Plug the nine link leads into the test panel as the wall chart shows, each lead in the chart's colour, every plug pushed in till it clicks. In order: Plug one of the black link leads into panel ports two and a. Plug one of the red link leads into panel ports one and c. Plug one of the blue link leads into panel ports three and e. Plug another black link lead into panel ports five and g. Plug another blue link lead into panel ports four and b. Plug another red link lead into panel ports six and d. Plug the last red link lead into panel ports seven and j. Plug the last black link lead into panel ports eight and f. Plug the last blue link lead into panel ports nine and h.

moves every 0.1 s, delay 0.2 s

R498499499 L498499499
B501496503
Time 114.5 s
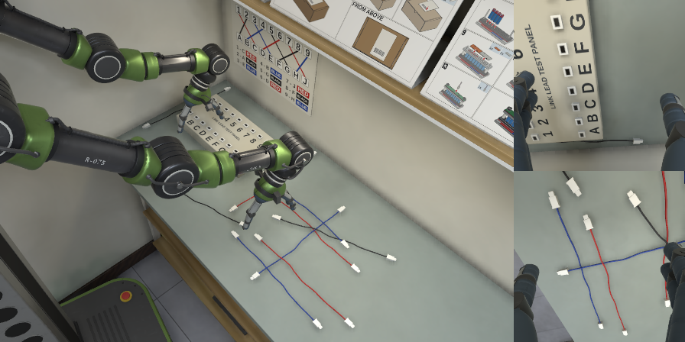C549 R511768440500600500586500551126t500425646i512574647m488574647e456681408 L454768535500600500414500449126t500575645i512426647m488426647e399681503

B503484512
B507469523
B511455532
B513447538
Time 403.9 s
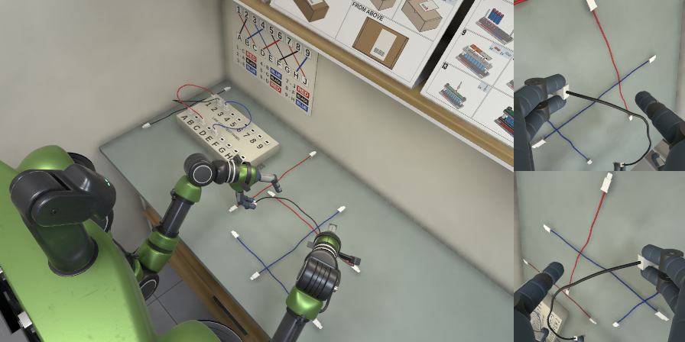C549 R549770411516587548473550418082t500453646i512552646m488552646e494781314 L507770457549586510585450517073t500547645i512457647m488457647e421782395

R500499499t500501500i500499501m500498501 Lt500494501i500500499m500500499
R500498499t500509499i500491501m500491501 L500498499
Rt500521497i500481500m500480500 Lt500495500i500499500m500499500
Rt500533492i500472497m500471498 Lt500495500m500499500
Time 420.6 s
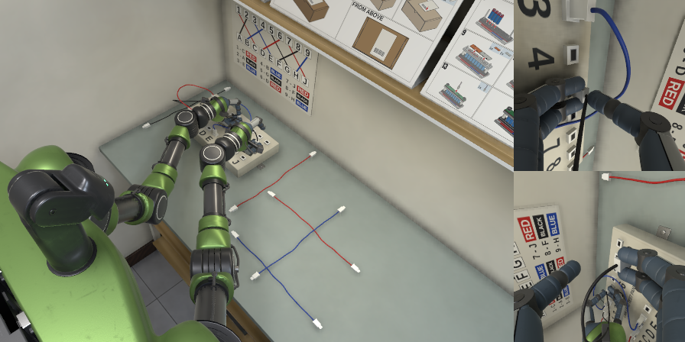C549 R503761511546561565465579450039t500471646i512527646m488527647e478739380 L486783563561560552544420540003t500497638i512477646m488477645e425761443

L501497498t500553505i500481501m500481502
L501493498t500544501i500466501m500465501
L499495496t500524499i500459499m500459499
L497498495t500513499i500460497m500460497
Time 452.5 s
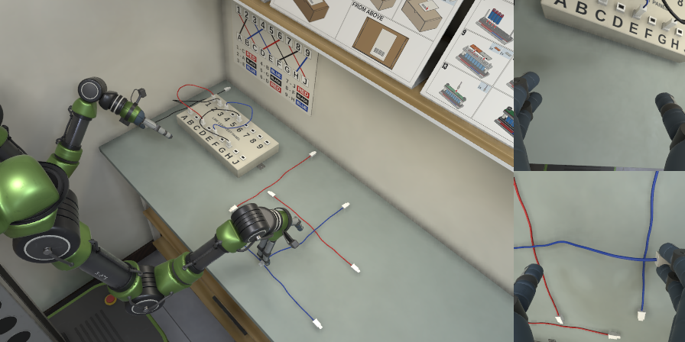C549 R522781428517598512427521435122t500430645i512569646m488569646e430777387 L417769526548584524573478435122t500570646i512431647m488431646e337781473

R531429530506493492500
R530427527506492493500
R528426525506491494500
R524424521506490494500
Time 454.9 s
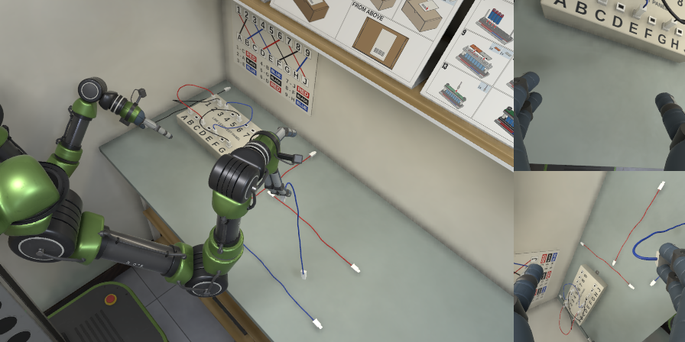C549 R520698427544577546484557419122t500430645i512569646m488569646e472749385 L417769526548584524573478435122t500570646i512431647m488431646e337781473

Ri500500501
B495493500
Rm500500501 B487480500
B479467501
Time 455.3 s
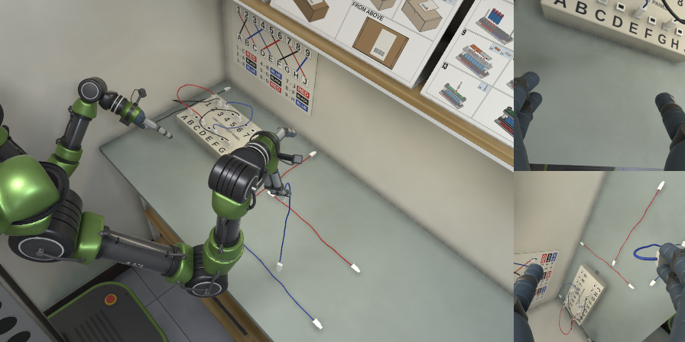C549 R520698427544577546484557419122t500430645i512569646m488569646e472749385 L417769526548584524573478435122t500570646i512431647m488431646e337781473

B475460501
Rm500499500 B475461500
B481470500
B491485500
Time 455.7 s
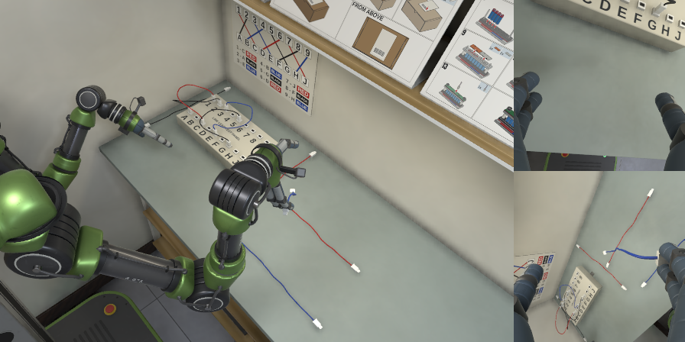C549 R521698414544577546484557419122t500430645i512569647m488570647e474749371 L419769513548584524573477435122t500570646i512431647m488431646e339781460

hold
hold
hold
hold
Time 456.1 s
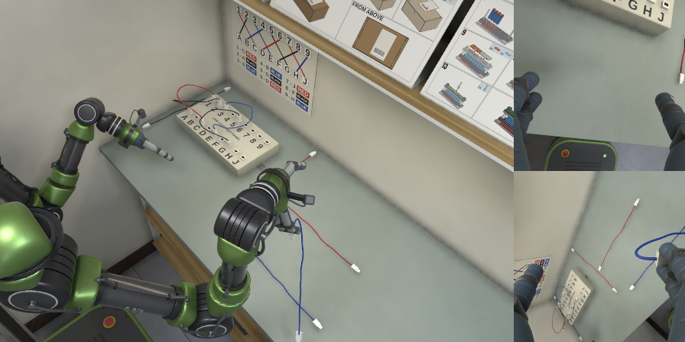C549 R524698403544577546484557419122t500430645i512569647m488569647e476749363 L421768503548584525573478435122t500570646i512431647m488431646e340781450

hold
hold
R499499501
hold
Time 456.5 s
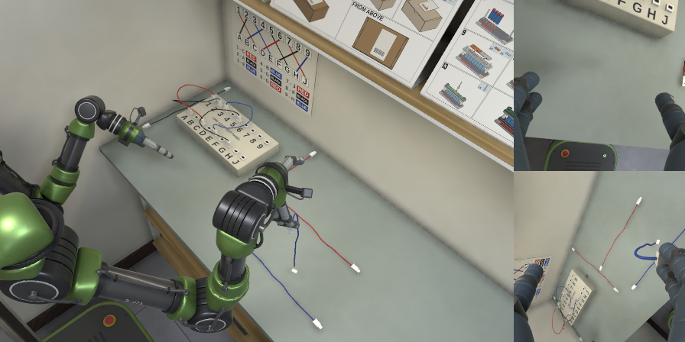C549 R523698405544577546484557419122t500430645i512569647m488569647e476749363 L421768504548584525573478435122t500570646i512431647m488431646e340781451

hold
hold
Ri500500499
hold
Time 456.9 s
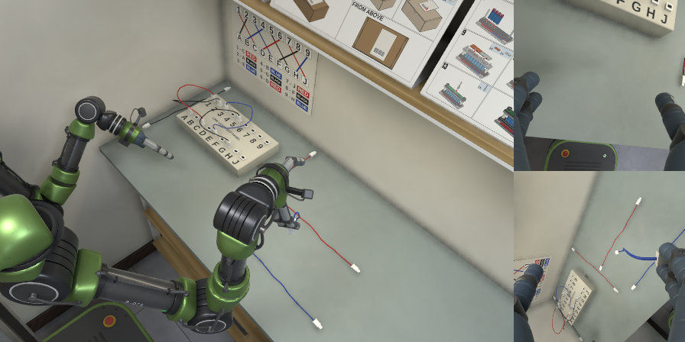C549 R524698405544577546484557419122t500430645i512569647m488569647e476749363 L421769504548584524573478435122t500570646i512431647m488431646e340781450

hold
R489499511500497498500
R478499524500494495500
R464500540500491492500
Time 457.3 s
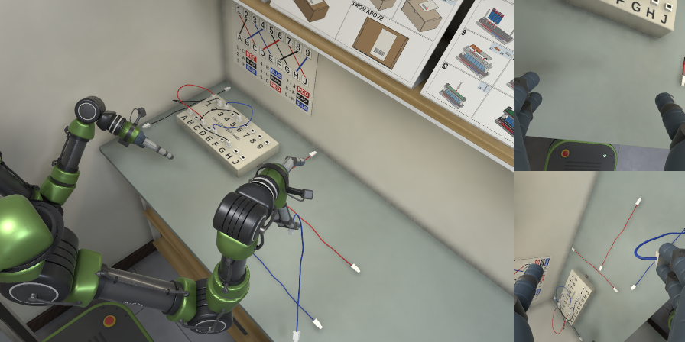C549 R523698405544577546484557419122t500430645i512569646m488569647e476748363 L421768504548584525573478435122t500570646i512431647m488431646e340781450

R454500552500488489500
R447501559500486488500
R445502562499485488500i500500501
R444503563499485489500
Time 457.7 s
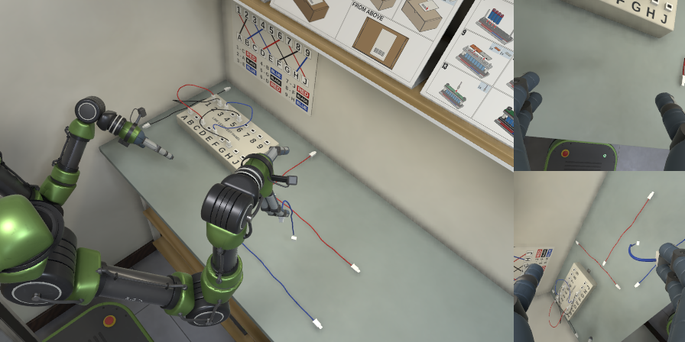C549 R515698415546574549495557418122t500430645i512569646m488569647e472751370 L421769504548584525573478435122t500570646i512431647m488431646e340781450

R445503563499485490500m500500499
R445504562499485491500
R445503562499485492500
R445504562499485492500
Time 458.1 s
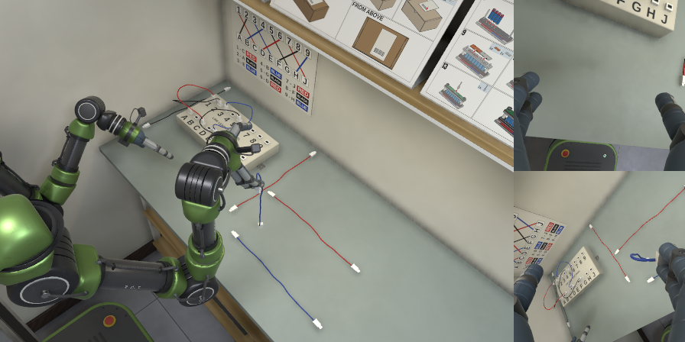C549 R497699436546569556516556419122t500430645i512569647m488569647e463756384 L421769504548584525573478435122t500570646i512431647m488431646e340781451

R445504563498485492500
R446505563497485492500m500499501
R446505563496485492500
R447506563495486493500
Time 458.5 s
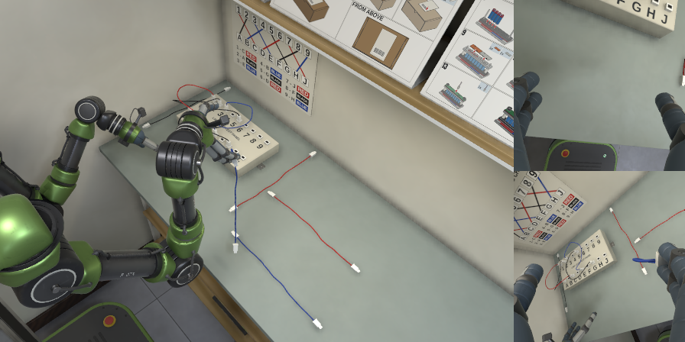C549 R479701457543566562535552422122t500430645i512569647m488569646e451758398 L421769504548584525573478435122t500570646i512431647m488431646e340781451

R447506563495487493500i500501499
R447506563494487493500
R447507563493488492500
R447507563492488492500
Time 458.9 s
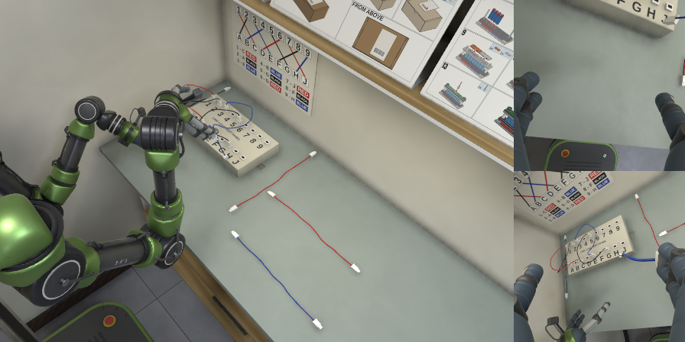C549 R462703478538566565551544426122t500430645i512569647m488569646e438757410 L421769504548584525573478435122t500570646i512431647m488431646e340781450

R447508564491489492500
R448509564490489492500
R448509564489489491500
R449509563488490491500
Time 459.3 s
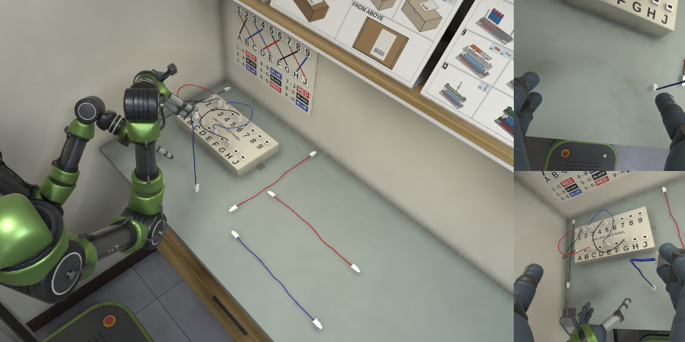C549 R445705499535568564564532430122t500430645i512569646m488569646e426753420 L421769504548584525573478435122t500570646i512431647m488431646e340781450

R448509563486490492500m500499501
R449510563484490493500
R451510560482490493500
R459509550483492494500
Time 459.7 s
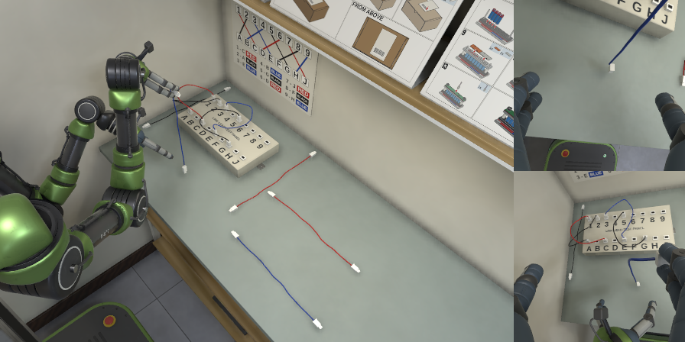C549 R428709520535574558574516435122t500430645i512569646m488569646e414744431 L421769504548584525573478435122t500570646i512431647m488431646e340781450

R469506537486494496500
R481503520i500502500
R492500508496498499500
Rm500499500
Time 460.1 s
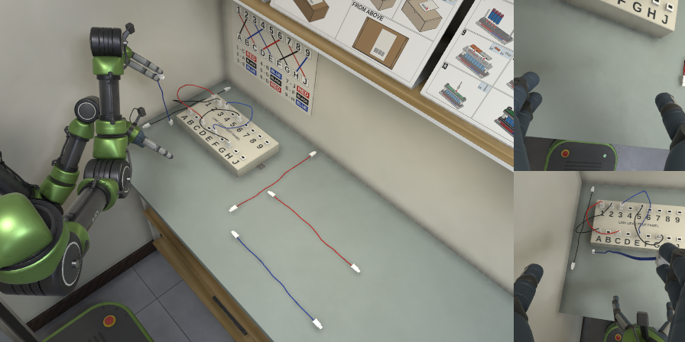C549 R413713538536581546580498441122t500430645i512569646m488569647e406728441 L421769504548584524573478435122t500570646i512431647m488431646e340781450

Ri500501500
hold
hold
hold
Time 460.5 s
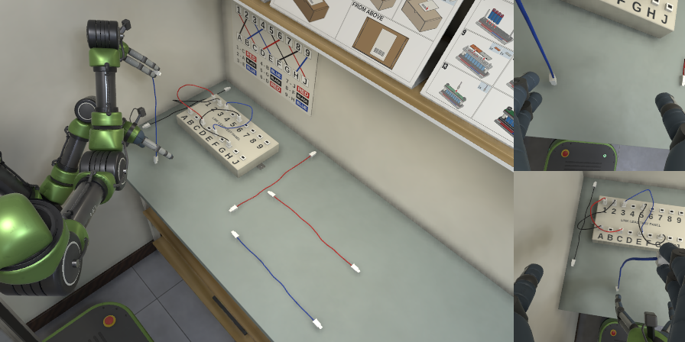C549 R411713540536583543581495442122t500430645i512569647m488569647e404725442 L421769504548584524573478435122t500570646i512431647m488431646e340781450

hold
R501499497i500501499
hold
hold
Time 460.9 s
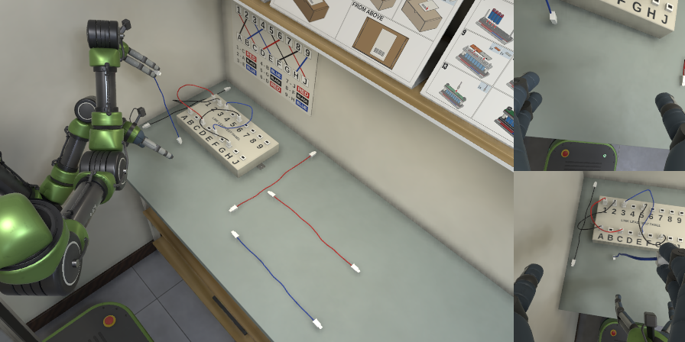C549 R411713540536583544581495442122t500430645i512569647m488569647e404725442 L421769504548584524573478435122t500570646i512431647m488431646e340781450

hold
hold
hold
R507511494499501500500
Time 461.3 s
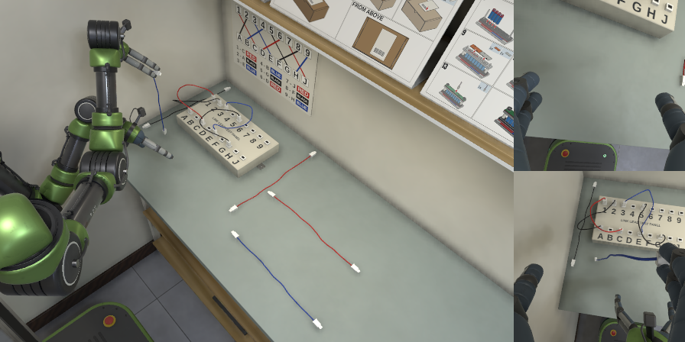C549 R411713540536583544581495442122t500430645i512569647m488569647e405725442 L421769504548584524573478435122t500570646i512431647m488431646e340781450

R515524489499502500500
R527540480497500501500
R537549473496497502500
R544554467495495502500
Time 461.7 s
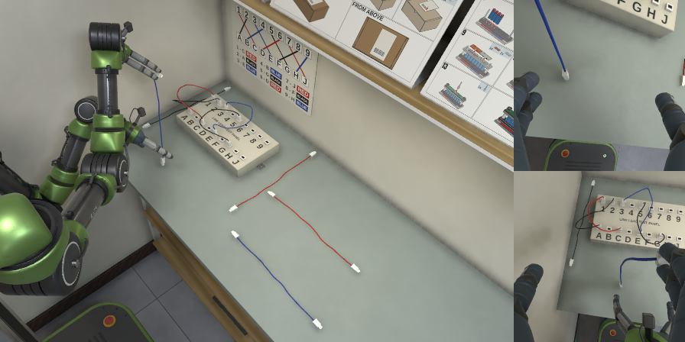C549 R413716539536583543581495442122t500430645i512569647m488569647e405727441 L421769504548584524573477435122t500570646i512431647m488431646e340781450

R548554464495494503500
R549553461494494503500
R550551460494494504500 L500498499
R551549460494495505500 L501495499501500499500
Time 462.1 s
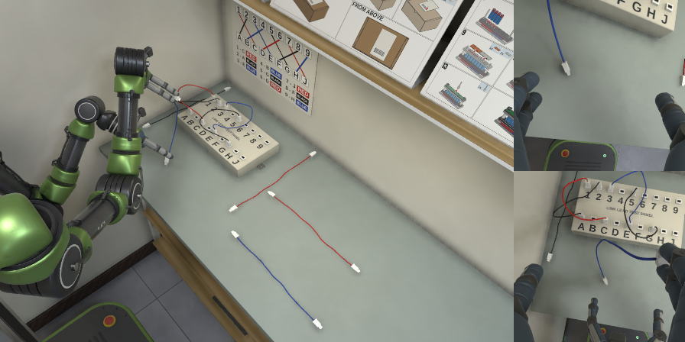C549 R426733530533586540583494445122t500430645i512569646m488569647e414740433 L421769504548584524573478435122t500570646i512431647m488431646e340781450

R553548460493496505500 L504490499502501498500
R554546459493497506500m500499500 L508483500504501497500
R555545459493498507500i500501500 L512476501505502497500
R555544459493499508500 L514474503505502497500
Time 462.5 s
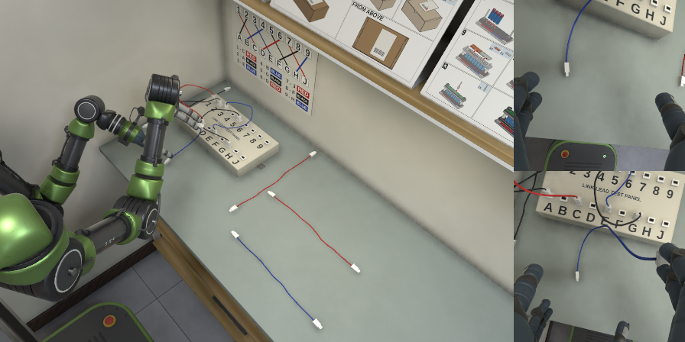C549 R442749517526590536587495451122t500430645i512569646m488569647e424751423 L421768504549584525572477435122t500570646i512431647m488431646e341781451

R556544460492500509500 L516474503
R557543460491502510500 L517477504502501498500
R558542460491503511500 L518479505501501499500
R558541460490505513500 L518482505500501500500
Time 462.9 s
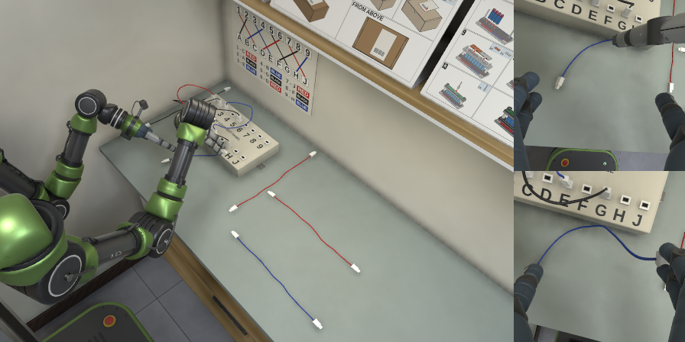C549 R460765504518594529588498453122t500430645i512569647m488569646e433756414 L425760506552581528570478432122t500570646i512431647m488431646e345780455

R558541460489506514500 L518485505499501502500
R558539461487508515500 L519487506497500503500
R554536463487509514500 L521491507495500505500
R539525473490507510500 L532501512489499511500
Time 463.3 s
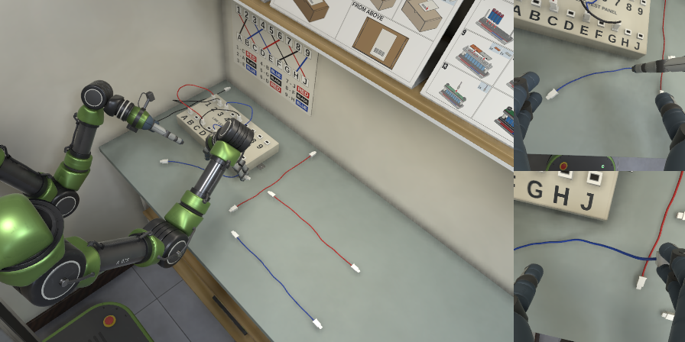C549 R479779492505598518586505449122t500430645i512569647m488569646e443756408 L431754507552581528570479431122t500570646i512431647m488431646e352777462

R521513484 L542514516483498519500
R507503494498502502500 L542531517478498525500
L534544514476498527500
R499499499 L520549509479498524500
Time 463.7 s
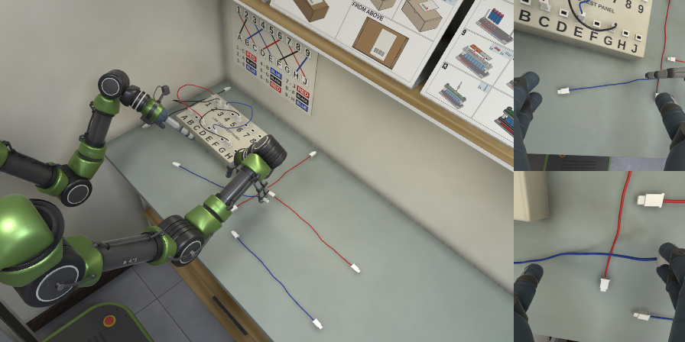C549 R494788482493600506580509441122t500430645i512569647m488569646e453750407 L441754511543588519572479434122t500570646i512431647m488431646e362771470

Rm500498500 L510546504483498519500
L503531501490499512500
L500516500
Ri500501499
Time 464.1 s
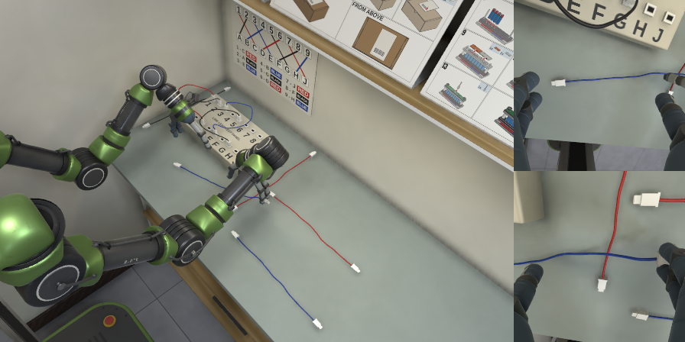C549 R494789482492600505580509441122t500430645i512569647m488569646e453750406 L449769515516599496579485440122t500570646i512431647m488431646e373762477

Rm500499501
hold
hold
hold
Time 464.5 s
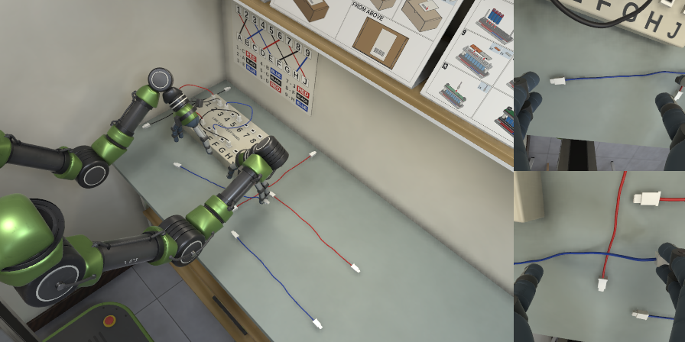C549 R494789482492600506580509441121t500430645i512568647m488568646e453750406 L449773515511599492580486441122t500570646i512431647m488431646e374762478

hold
R499499500
Ri500502500
hold
hold
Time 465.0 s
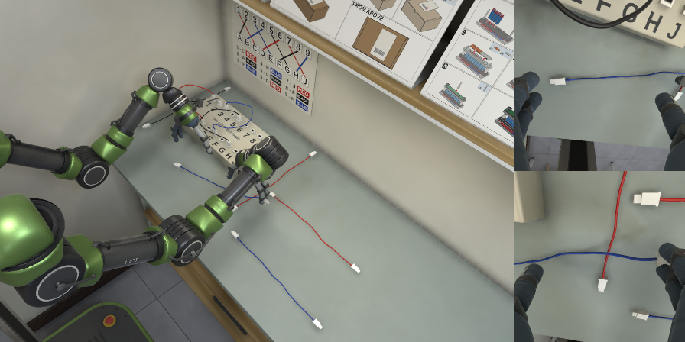C549 R494789482492600506580509441122t500430645i512569646m488569647e453750406 L450773515511599492580486441122t500570646i512431647m488431646e374762478

Rm500499500
R499499500 L499500498
R497500501 L498507495501499499500
R494500503 L496516491501497499500
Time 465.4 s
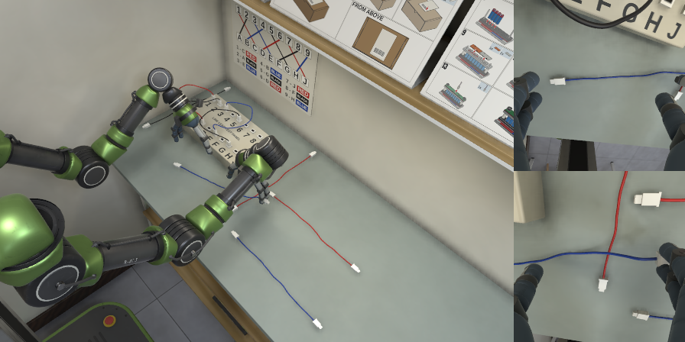C549 R494789482492600505580509441122t500430645i512569647m488569647e453750407 L450773515511599492580486441122t500570646i512431647m488431646e374762478

R490501505 L492529486502494498500
R487500506 L489538483502491497500
R487501506 L490540485500492499500
R489500504 L494536490498494501500
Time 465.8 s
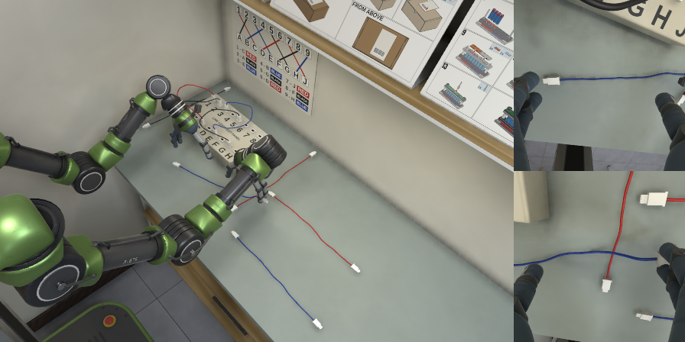C549 R492789483492600506580509441122t500430645i512569647m488569646e452750407 L448779512513599494582486444122t500570646i512431647m488431646e371765475

Ri500501499m500499501 L497524495498497502500
R497500501 L499513498
hold
hold
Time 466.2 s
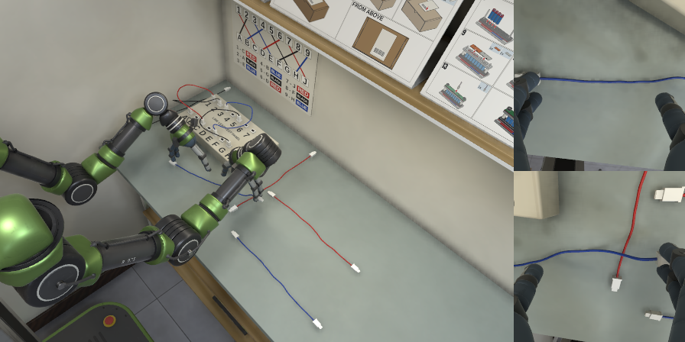C549 R489789485492600505580509441122t500430645i512569646m488569647e450751408 L446790509512599493585486450122t500570646i512431647m488431646e365770469

hold
L498488500501500499500
L496478501502500498500
Ri500500501 L491470505501500499500
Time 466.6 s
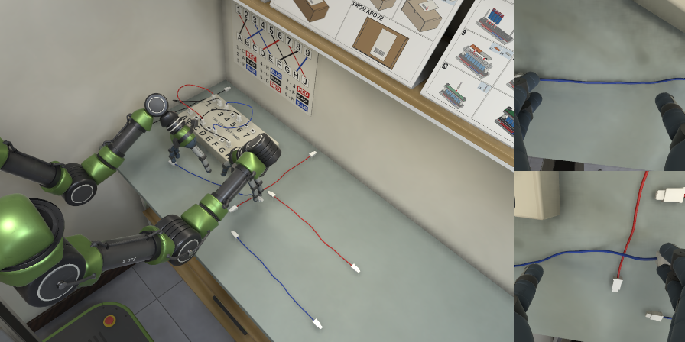C549 R489789485492600505580509441122t500430645i512569646m488569647e450751408 L446791509512599493586486450122t500570646i512431647m488431646e365771468

L486472507499500501500
L487480506
hold
hold
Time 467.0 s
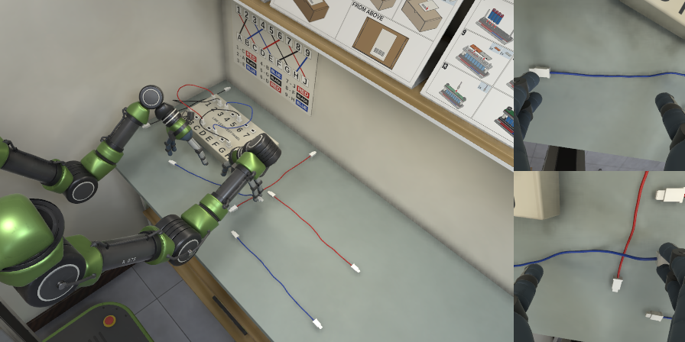C549 R489789485492600506580509441122t500430645i512569647m488569647e450751408 L444783511513599494585486450122t500570646i512431647m488431646e365770470

Ri500501499
hold
Rm500499499
hold
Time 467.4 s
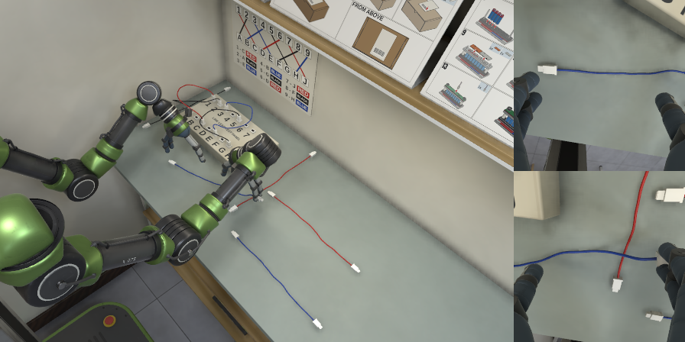C549 R489789485492600505580509441122t500430645i512569647m488569647e450751408 L442781511512599493586486450122t500570646i512431647m488431646e365769471

hold
Rm500499500
hold
L499505499501501499500
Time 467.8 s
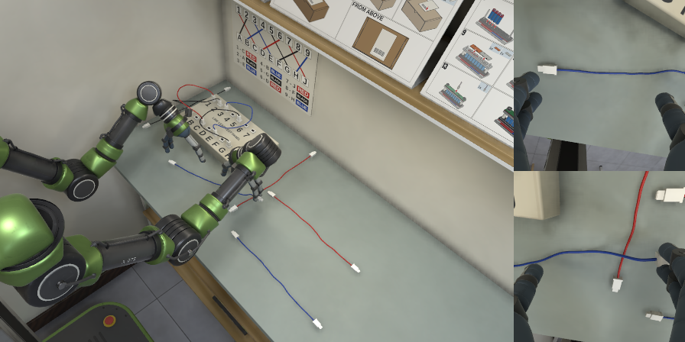C549 R489789485492600506580509441122t500430645i512569647m488569646e450751408 L442781511512599493586486450122t500570646i512431647m488431646e365769471

Rm500499501 L498513499502503498500
L497522498502504499500
L497527499500504500500
L498523499499503501500
L499515499
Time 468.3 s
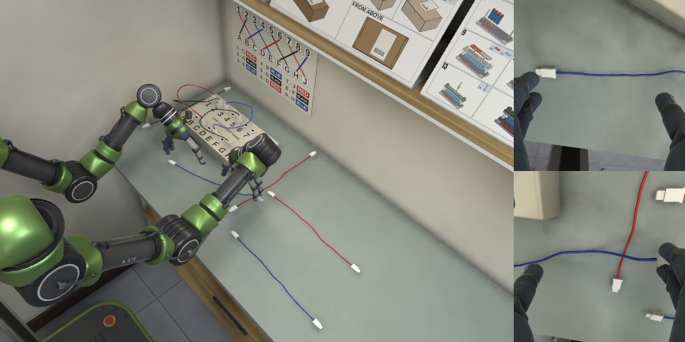C549 R489789485492600506580509441122t500430645i512569647m488569646e450751408 L442784511513599494584486448122t500570646i512431647m488431646e364770470

L499506499499501501500
hold
hold
hold
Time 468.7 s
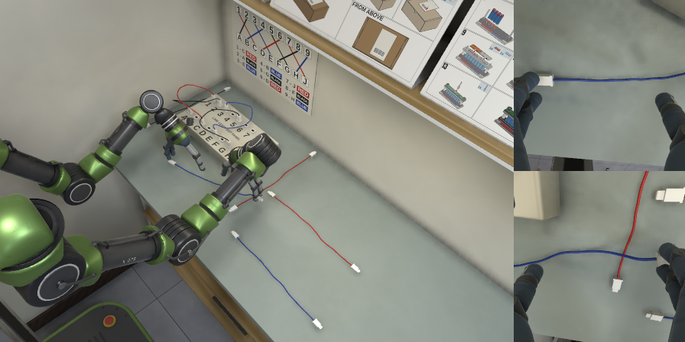C549 R489789485492600505580509441122t500430645i512569647m488569647e450751408 L442791511512599493583486446122t500570646i512431647m488431646e363771469

L504504496
L507508493
L507509493
L504507495
Rm500500501 L501505498
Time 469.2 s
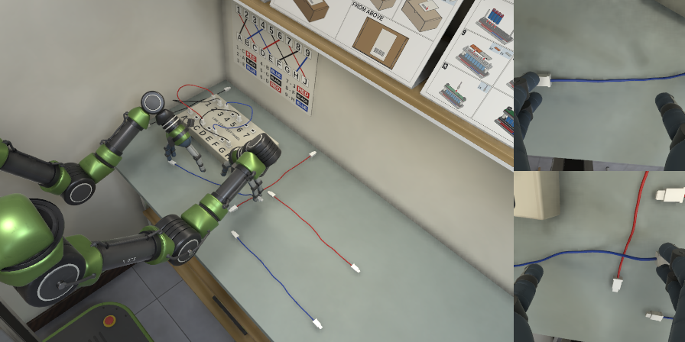C549 R489789485492600505580509441122t500430645i512569647m488569647e450751408 L443792510511599492583486446122t500570646i512431647m488431646e363771469

Ri500502500 L499505499
L499505499
Rm500499500 L499506499
L499506499
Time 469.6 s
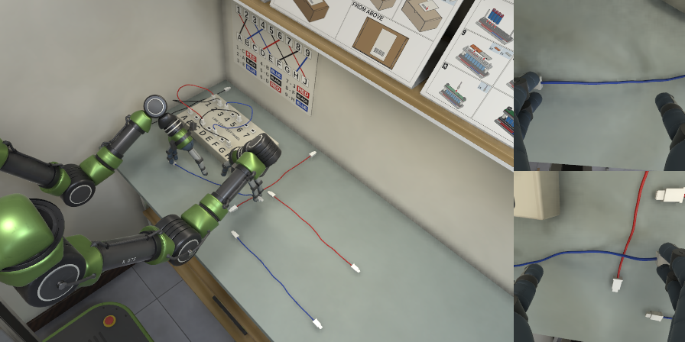C549 R489789485492600506580509441122t500430645i512569647m488570647e450751408 L444794509511599492583486446122t500570646i512431647m488431646e363771468

Ri500500499 L499507499
L499508499
L498509499
Rm500499500 L498512498
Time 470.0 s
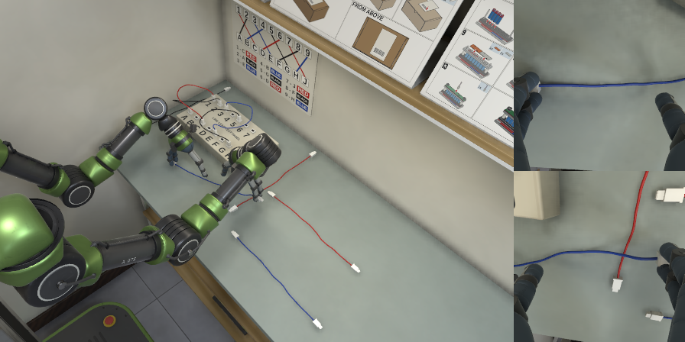C549 R489789485492600506580509441122t500430645i512570647m488569647e450751408 L443796509511599492583486446122t500570646i512431647m488431646e362772467

Ri500501500 L498514498m500501501
L498516498i500502501m500502501
L497518498i500503501m500503501
L497519498i500504502m500504502
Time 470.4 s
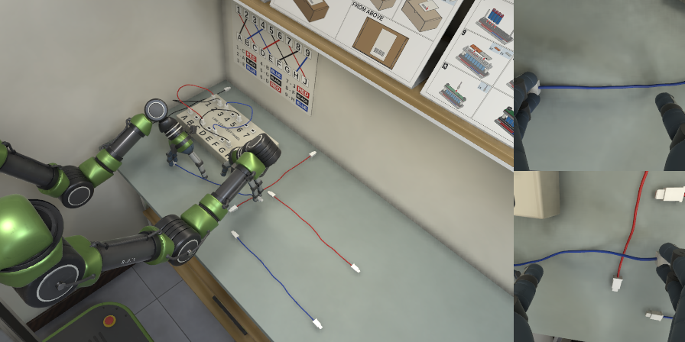C549 R489789485492600506580509441122t500430645i512569646m488569647e450751408 L443798509511599494583488446124t500570646i512429646m488429646e362772467

L497520498
Li500505502m500505503
L496517498496500496500i500506502m500506503
L497511499i500507503m500507503
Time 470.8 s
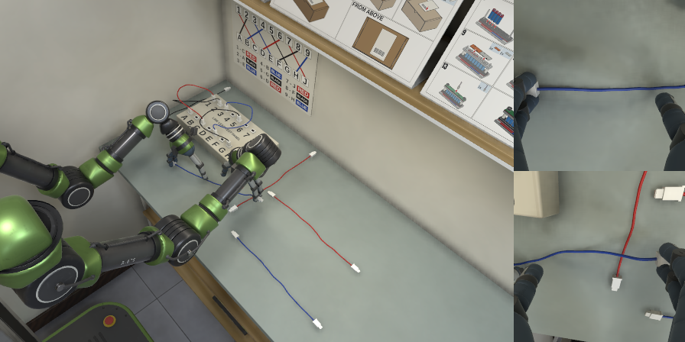C549 R489789484492600506580510441122t500430645i512569647m488569647e450751408 L443799509508600496583491445125t500570646i512428645m488428645e363772467

L497504499i500508503m500508503
L498498499m500508503
L499493499i500508503m500508503
L500490499
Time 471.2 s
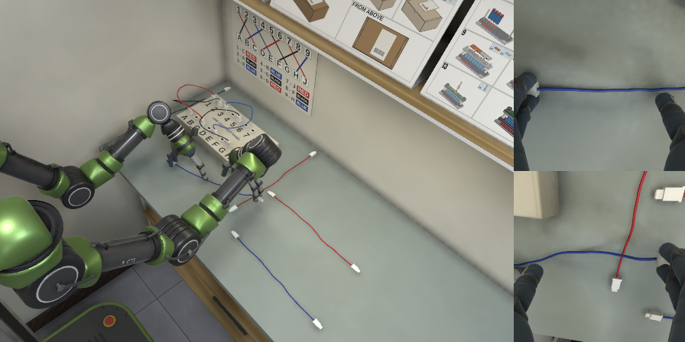C549 R489789485492600506580509441122t500430645i512569647m488569647e451751408 L443799509507600496583492445124t500570646i512429646m488429646e363772467

L501488499m500506502
hold
Li500501500m500501500
Li500499499m500499500
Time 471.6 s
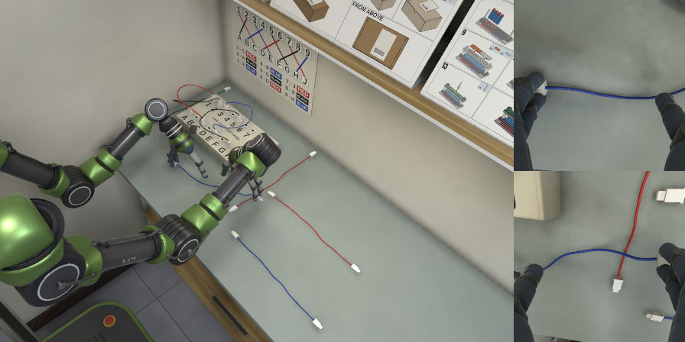C549 R489789485492600505580509441122t500430645i512569647m488569647e450751408 L443797509511599493583487446118t500570646i512435648m488435648e363772467

Li500498499m500498499
Li500497499m500497499
Li500497499m500497499
Li500497499m500497499
